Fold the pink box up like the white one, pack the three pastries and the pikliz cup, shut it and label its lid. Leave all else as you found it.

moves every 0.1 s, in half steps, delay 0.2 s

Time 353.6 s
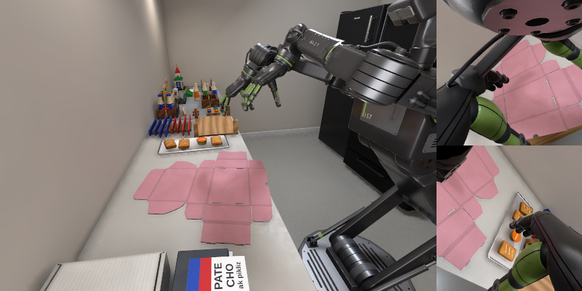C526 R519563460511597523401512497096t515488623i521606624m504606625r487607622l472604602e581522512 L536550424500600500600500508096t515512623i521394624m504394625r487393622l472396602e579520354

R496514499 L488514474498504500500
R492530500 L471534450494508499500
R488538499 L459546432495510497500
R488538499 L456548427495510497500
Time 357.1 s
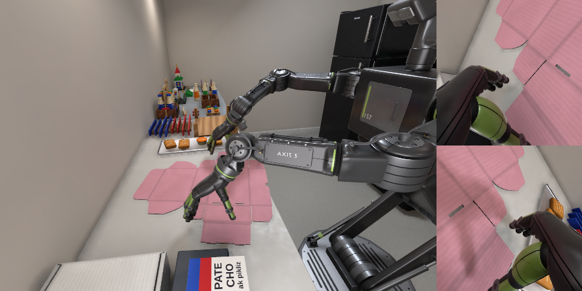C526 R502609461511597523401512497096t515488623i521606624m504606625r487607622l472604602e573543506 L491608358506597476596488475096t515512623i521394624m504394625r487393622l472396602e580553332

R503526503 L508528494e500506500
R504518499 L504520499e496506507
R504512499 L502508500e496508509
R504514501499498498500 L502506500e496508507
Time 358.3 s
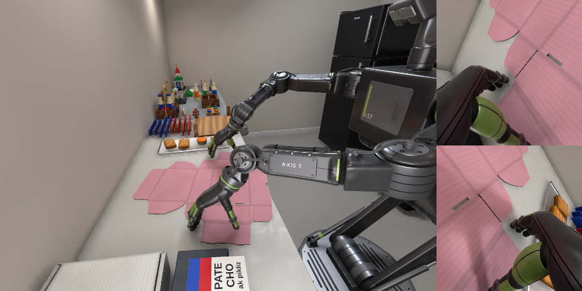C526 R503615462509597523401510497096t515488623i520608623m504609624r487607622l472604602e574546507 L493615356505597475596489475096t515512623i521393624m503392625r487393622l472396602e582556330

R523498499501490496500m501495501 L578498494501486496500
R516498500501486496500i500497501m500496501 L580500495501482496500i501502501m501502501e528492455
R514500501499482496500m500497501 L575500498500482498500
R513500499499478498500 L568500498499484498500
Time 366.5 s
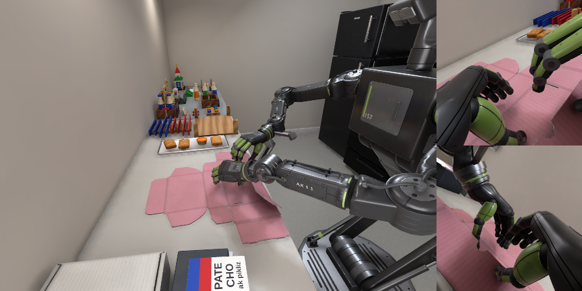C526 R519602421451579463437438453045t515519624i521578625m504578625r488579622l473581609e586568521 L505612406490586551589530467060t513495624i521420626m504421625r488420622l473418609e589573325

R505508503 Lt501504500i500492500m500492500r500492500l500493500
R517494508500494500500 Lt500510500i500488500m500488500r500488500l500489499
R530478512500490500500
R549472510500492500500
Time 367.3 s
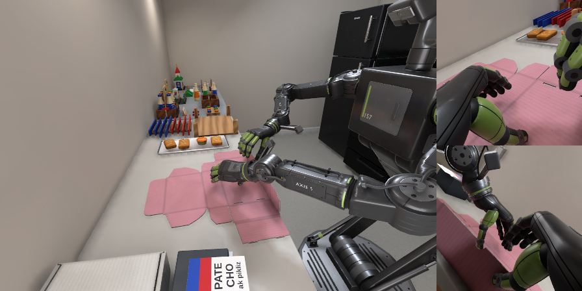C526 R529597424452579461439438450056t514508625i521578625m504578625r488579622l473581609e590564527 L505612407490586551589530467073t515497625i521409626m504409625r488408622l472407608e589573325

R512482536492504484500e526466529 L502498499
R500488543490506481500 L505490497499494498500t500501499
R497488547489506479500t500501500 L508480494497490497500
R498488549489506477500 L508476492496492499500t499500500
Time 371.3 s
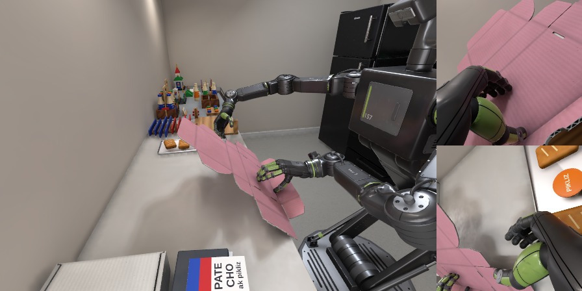C526 R505591478525525406421562495049t515515625i521578625m504578625r488579622l473581609e587554526 L540615400431572495572568487065t515492625i521413626m504411625r488408622l473407608e594582324

R499500498 L499504498499498506500t500501500
Lt500503500
Li500499500
hold
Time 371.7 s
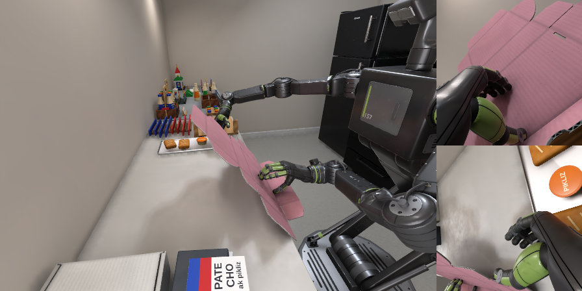C526 R502592479525519405426567494049t515515625i521578625m504578625r488579622l473581609e584556521 L540615400422562495562577487068t515494625i521411626m504411625r488408622l473407608e595585325

hold
hold
R505496497
hold
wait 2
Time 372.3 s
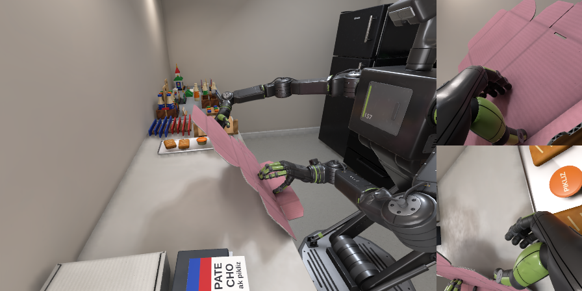C526 R502592479525519405426567494049t515515625i521578625m504578625r488579622l473581609e584556522 L540615400422562495562577487070t514495625i521410626m504411625r488408622l473407608e595585325

R497512468497502503500
R493526436494504507500e501536494 Lt501502500
R495532420496504507500e500542492
R495526419497504505500e499532487
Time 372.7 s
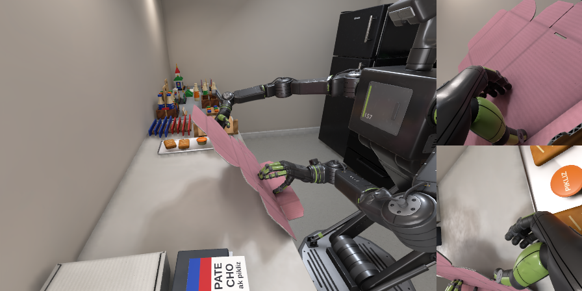C526 R502593476524519405425566494049t515515625i521578625m504578625r488579622l473581609e584557522 L540615400422562495562577487070t514495625i521410626m504411625r488408622l473407608e595585325

R501510420497502503500
R507498430 Lt500501500
R520486451
R530476472
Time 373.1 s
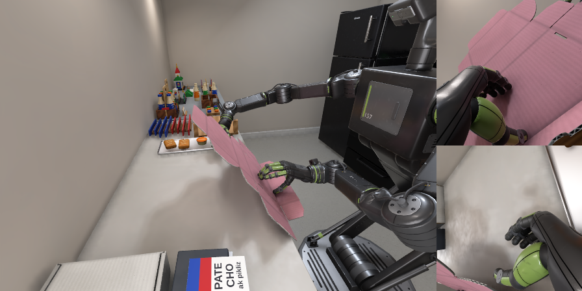C526 R501598459521517404423563494049t515515625i521578625m504578625r488579622l473581609e584564520 L540615400422562495562577487071t515496625i521410626m504411625r488408622l473407608e595585325

R539468485
R544464482
R538468470
R531474458
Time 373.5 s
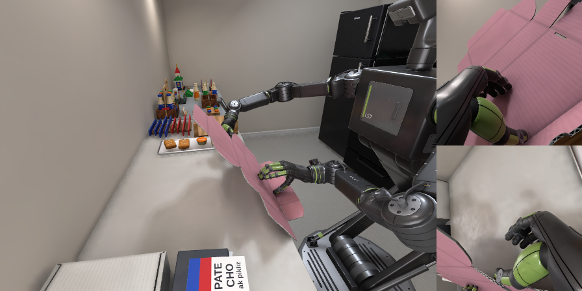C526 R506594452521517404423563494048t515515625i521578625m504578625r488579622l473581609e587562524 L540615400422562495562577487071t515496625i521410626m504411625r488408622l473407608e595585325

R523482450e494484499
R514486450
R508492469t501498499
R505496489
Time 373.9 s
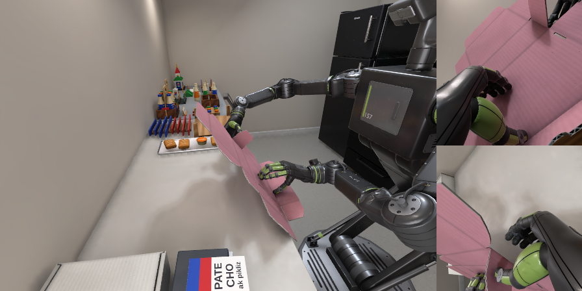C526 R513589444521517404423563494047t515517625i521578625m504578625r488579622l473581609e589558527 L540615400421562494562578487071t515496625i521410626m504411625r488408622l473407608e595585325

Rt501499500
hold
hold
hold
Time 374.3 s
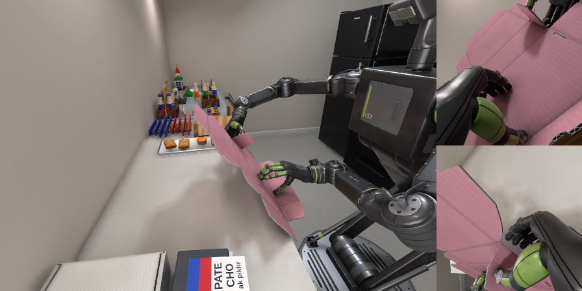C526 R514588440521517404423563494048t515515624i521578625m504578625r488579622l473581609e588557526 L540615400422562494562577487071t515496625i521410626m504410625r488408622l473407608e595585325

R501498486t500502500i500498500m500498500r500497500l500497500
R504496476t500505500i500495500m500495500r500495500l500495500
R504496474t500505500r500495500l500495500
R501498478t500504500i500495500m500495500r500495500l500495500
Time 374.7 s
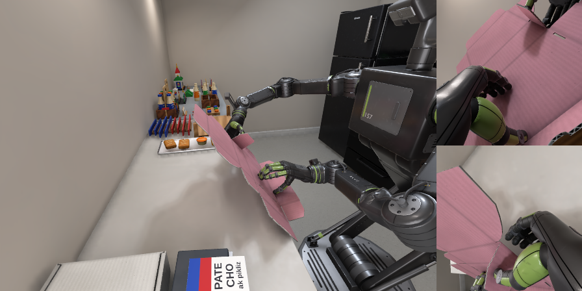C526 R514588440521517404423563494048t515515624i521578625m504578625r488578622l473580609e588557526 L540615400422562494562577487072t515497625i521410626m504410625r488408622l473407608e595585325

R499500479t500499500i500496500m500495500r500495500l500495500
R498500481i500496500m500495500r500495500l500495500
R499500485i500496500m500495500r500494500l500495500
R499500487i500496500m500495500r500495500l500495500
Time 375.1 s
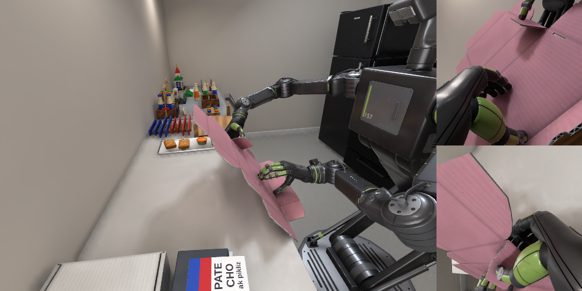C526 R514588435521517404423563494037t515519624i521571625m504571625r488571622l472573609e586557524 L540615400422562494562577487072t515497625i521410626m504410625r488408622l473407608e595585325

R499502489i500496500m500495500r500494500l500495500
R499502489i500496500m500495500r500494500l500495500
R498500491i500496500m500495500r500494500l500495500
R500500492i500496500m500495500r500494500l500495500
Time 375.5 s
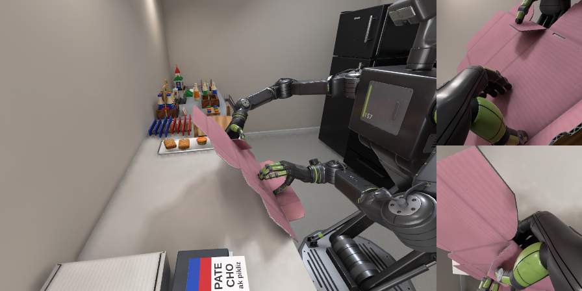C526 R513588433521517404423563494033t515517624i521566625m504565625r488564622l472567609e585557523 L540615400422562495562577487072t515497625i521410626m504410625r488408622l473407608e595585325

R499498494i500495500m500495500r500494500l500495500
R499498494i500495500m500495500r500497500l500495500
Ri500495500m500495500r500500499l500495500 Lt500499500
R501498494i500495500m500500499l500495500
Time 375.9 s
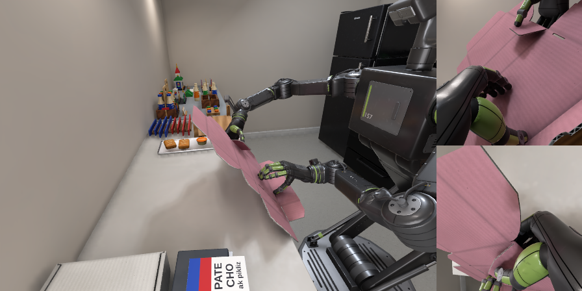C526 R513589431521517404423563494028t515517624i521561625m504558625r487557622l472560609e584558522 L540615400422562495562577487072t515497625i521410626m504410625r488408622l473407608e595585325

Ri500495500m500501499
Rm500501500l501499500
Rt501519497i500494497m500495499r500499500l501499500
Rt503533492i499487494m500491497r500497499l501498499
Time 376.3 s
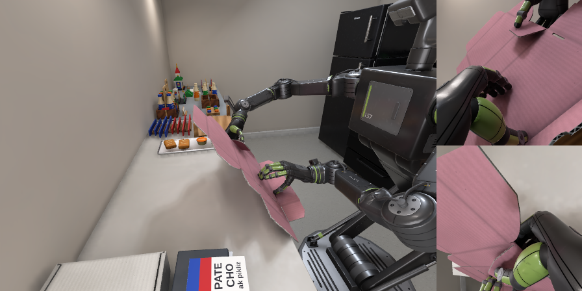C526 R513589431521517404423563494024t515517624i521556626m504557625r487557621l472555609e584558521 L540615400422562494562577487072t515497625i521410626m504410625r488408622l473407608e595585325

R502498499t504539486i499482491m501490495r501496499l500497499
Rt503524490i499484492m501492496l501496499 L497502497500500500500
Rt503525489i500480491m501488495r500498499
Rt504526489i502479491m500487495l502496499
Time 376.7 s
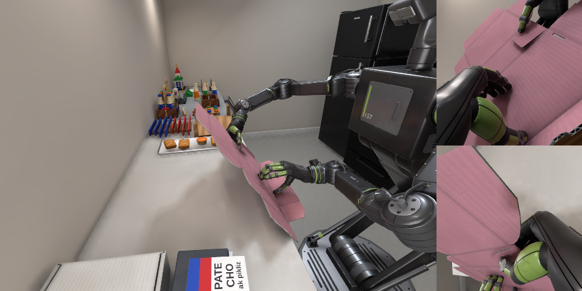C526 R513589430521517404423563494003t515534622i519552624m504553624r488555621l472553609e584558521 L540615400421562495562578487072t515497625i521410626m504410625r488408622l473407608e595585325

Rt504527488i500478490m500486494l501496499
R500500498501500502500i498479490m501487494r500499500 L497502497499500496500
R499504496501500504500 L495504497500500490500
R499506496500500510500 L495504497500500482500m500499501
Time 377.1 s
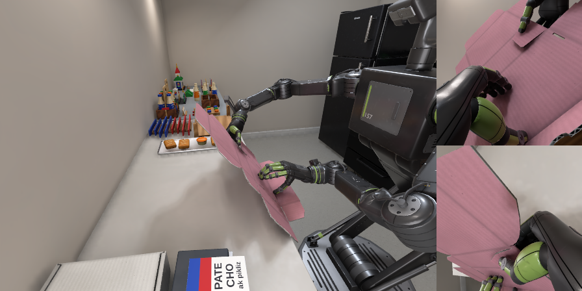C526 R513589431521517404422563494002t515533623i521550625m503550625r488553620l472551609e584558521 L540615400421561495561578487072t515497625i521410626m504410625r488408622l473407608e595585325

R501510494500500516500 L495504495502500474500
R502512492501500521500i498479489r500499500l500498499 L493506494501500469500
R502516490501498523500 L493508494502498467500t500501500i501499500m501499501
R505518489501498523500 L493510494503498464500m501498501
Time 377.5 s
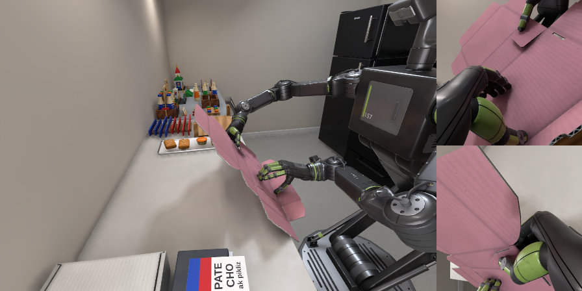C526 R511591431519519404418556495002t516533623i521550625m502550625r488552620l472549609e585560522 L540615400428570496570571488072t515497625i520409626m503410625r488408622l473407608e595583324

R507520487501498523500t501528488i498477488m503488493r501499500l501500501 L493510494501498463500i501499499e487474495
R512524486501498523500 L495512495501500461500
R513524489501498523500 L495512495501500461500m501498502
R514520487501498523500t500526489r500499500l500499500 L497512497501500461500m501496502
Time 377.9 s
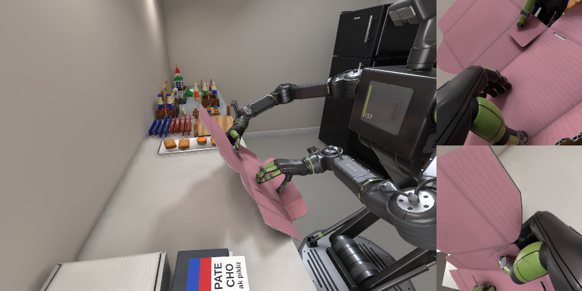C526 R510594430515522404409541495001t516534622i521551625m503550625r488551620l472549608e586565522 L540615400445584497584554491073t515497625i521409625m504410624r488408622l473407608e593579323

R516522485501496523500e513530499 L499512496501498461500
R518522484499496520500 L501512496503498462500
R519520482499496520500 L501510496503500462500i500500501m501497503
R516518483499494520500 L502510499503500464500
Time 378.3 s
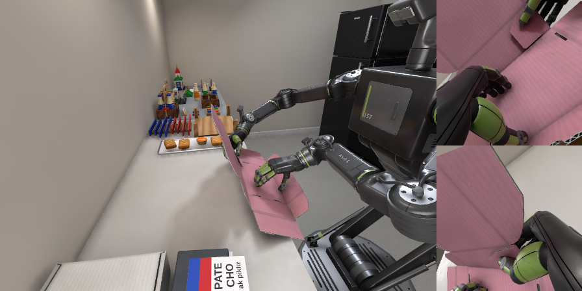C526 R511600431512525404403525495002t517533623i521550625m506550625r488550620l473548609e589572523 L540616400467595498594532493074t515497625i521409625m504409624r488408622l473407608e591575323

R515516483498492518500 L502512499502496466500m502495503e487484511
R512510484498490518500 L504514501501492471500
R511504482498488518500 L508514502501492478500
R509500482499490514500t500528488i498478488r500499500 L510516500502494484500
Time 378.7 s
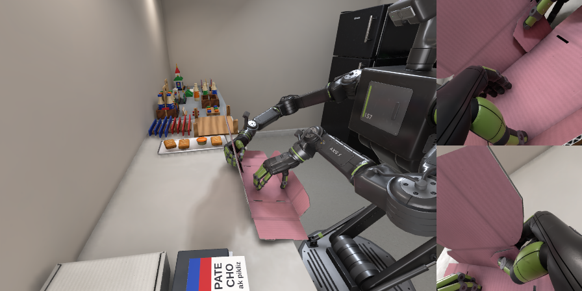C526 R513605429511526404401512492002t516533623i521550625m506549625r488550620l473548609e593581521 L541616399489599499599511496074t514497625i521409626m503409625r488408622l473407608e589571323

Lt502501500m502498501
Lm502499501
Lm502500501
R500498498500500500500 Lt502501500
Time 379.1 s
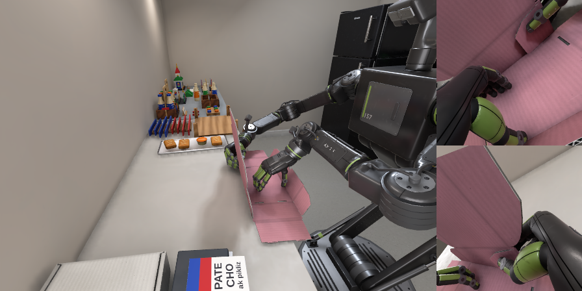C526 R514606428513526404401502487002t516532623i520549625m506548625r488549620l473548609e595587518 L542616400497600499600503501075t514498624i521409626m504406626r488408622l473407608e587570325

Lt503500500m501502501
hold
Lm501503501
Rt499529488r500499500 Lm500503501
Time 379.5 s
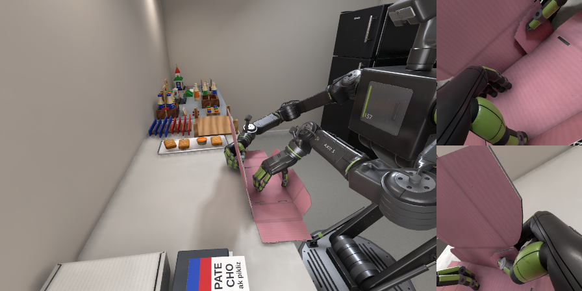C526 R514606428513526404401502487002t516532623i520549625m506548624r488549620l473548609e595587518 L542616400497600499600503501076t514498624i521409626m505406625r488408622l473407608e587570325

R502498499500500500500 Lm500504501
hold
Lt504499500m500505501
hold
Rt498519493i499486493m499493495
Rt499505499i500497499m500498499 L506518499m500506501
Rt500499500i500501500m501502500r500502500l500502500 Lt503498500
Rt500497500i499503500m501503500r500504500l500504500 Lm500506502
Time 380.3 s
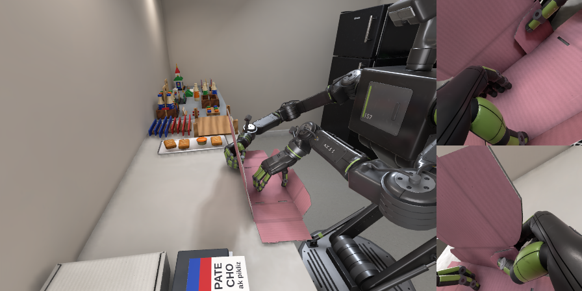C526 R514606428513526404401503487002t516532623i521550625m506548624r488548620l473548609e595587518 L542616400498600500600502501077t515499624i521409626m504406625r488408622l473407608e587570325

Rt499494500i499508500m501509500r500510501l499507500 Lt503497501m500507502
Rt499486500i500517500m501520500r500513501l499518501
R501494506500498502500t498487500i500518499m500520500r499516501l499518501 Lt503496501
R500488535i500514497m498511500r499510501
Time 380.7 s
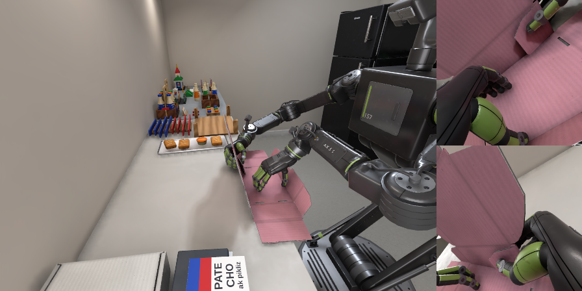C526 R514606428513526404401503487012t517528624i521556626m507554625r488553620l473552609e595587518 L541616400497600500600503501077t515499624i521409626m504407625r488408622l473407608e587570325

R498484565500498500500t499500501i500507497m498502500r499507501l501507499 Lm501508501
R497482588t500508500i500502499m498501500r500501500l501501499 Lt503495501
R492484597t501520497i500491500m499498499
R491484597t503530492i500482499m499494498r500499500e516484527 L508520500m500508500
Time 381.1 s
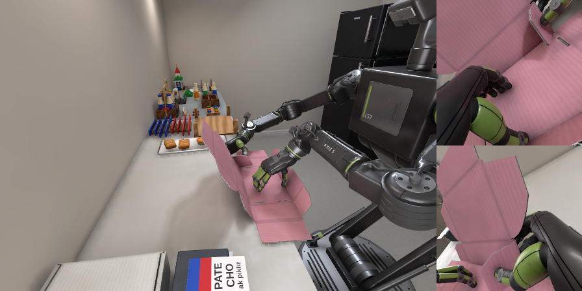C526 R514604436514526404401502486043t515516624i520578624m505571625r487568622l472570610e597587521 L541616400498600500600502500077t515499624i521409626m504407626r488408622l473407608e587570325

R494484583501498502500t504534487i500479496m500491497r500502500l500502500e511482521 Lt502495500m500509500
R497484553503498505500t502522491i500486497m500492498r500502500e505486514
R500486525507496506500t498477507i501508503m500504502 Lt502494500
R502486507510492509500
